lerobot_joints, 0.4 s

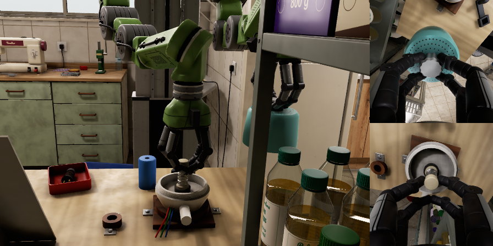R joints -20 38 23 38 137 124 54, 623 2 120, 0 0 -100, -23 97 0, 15, tips 18 -15 145, 18 16 145, -18 4 141, -18 -6 141. L joints 0 14 69 36 105 165 131, 582 199 251, 0 0 -100, -90 -44 0, 18, tips 19 16 146, 18 -18 146, -18 -15 146, -18 13 145. Torso joints 832. Base. Camera 1284 -79 409, -95 11 -28, 11 99 2
{"right_j1.pos": -20.3, "right_j2.pos": 38.3, "right_j3.pos": 23.5, "right_j4.pos": 37.6, "right_j5.pos": 136.8, "right_j6.pos": 123.7, "right_j7.pos": 54.0, "right_grip.pos": 12, "right_thumb_x.pos": 18.4, "right_thumb_y.pos": -15.0, "right_thumb_z.pos": 145.1, "right_index_x.pos": 18.4, "right_index_y.pos": 15.8, "right_index_z.pos": 145.3, "right_middle_x.pos": -18.4, "right_middle_y.pos": 3.9, "right_middle_z.pos": 141.0, "right_ring_x.pos": -18.4, "right_ring_y.pos": -5.9, "right_ring_z.pos": 141.3, "left_j1.pos": 0.2, "left_j2.pos": 14.0, "left_j3.pos": 68.9, "left_j4.pos": 35.7, "left_j5.pos": 105.4, "left_j6.pos": 164.5, "left_j7.pos": 131.2, "left_grip.pos": 14, "left_thumb_x.pos": 18.5, "left_thumb_y.pos": 16.3, "left_thumb_z.pos": 145.5, "left_index_x.pos": 18.4, "left_index_y.pos": -17.7, "left_index_z.pos": 146.2, "left_middle_x.pos": -18.4, "left_middle_y.pos": -14.6, "left_middle_z.pos": 146.1, "left_ring_x.pos": -18.4, "left_ring_y.pos": 13.3, "left_ring_z.pos": 145.2, "t1.pos": 832.2, "forward.pos": 0.0, "left.pos": 0.0, "turn_left.pos": 0.0}

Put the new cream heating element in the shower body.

{"right_j1.pos": -20.3, "right_j2.pos": 37.1, "right_j3.pos": 25.0, "right_j4.pos": 38.6, "right_j5.pos": 135.9, "right_j6.pos": 125.0, "right_j7.pos": 53.3, "right_grip.pos": 0, "right_thumb_x.pos": 18.3, "right_thumb_y.pos": 10.6, "right_thumb_z.pos": 131.8, "right_index_x.pos": 18.4, "right_index_y.pos": -20.8, "right_index_z.pos": 123.9, "right_middle_x.pos": -18.4, "right_middle_y.pos": -19.6, "right_middle_z.pos": 126.2, "right_ring_x.pos": -18.4, "right_ring_y.pos": 18.1, "right_ring_z.pos": 126.3, "left_j1.pos": 0.2, "left_j2.pos": 13.3, "left_j3.pos": 69.8, "left_j4.pos": 35.6, "left_j5.pos": 105.2, "left_j6.pos": 164.7, "left_j7.pos": 130.9, "left_grip.pos": 2, "left_thumb_x.pos": 15.7, "left_thumb_y.pos": -11.8, "left_thumb_z.pos": 129.5, "left_index_x.pos": 24.4, "left_index_y.pos": 20.8, "left_index_z.pos": 123.2, "left_middle_x.pos": -12.4, "left_middle_y.pos": 20.4, "left_middle_z.pos": 125.1, "left_ring_x.pos": -12.4, "left_ring_y.pos": -17.7, "left_ring_z.pos": 127.2, "t1.pos": 832.6, "forward.pos": 0.1, "left.pos": 0.0, "turn_left.pos": 0.0}
